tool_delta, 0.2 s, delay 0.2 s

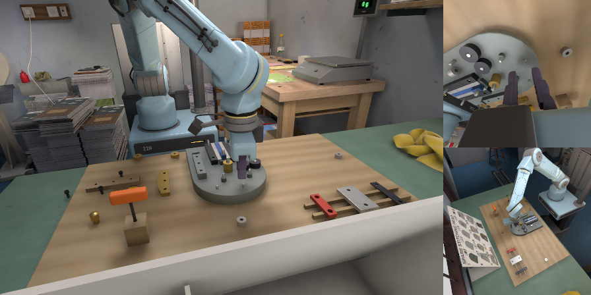R 30 267 451, 0 100 0, 1 0 -100, 23. Camera 349, -2 44 90, 100 4 0

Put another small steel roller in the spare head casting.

R494583521499499515500
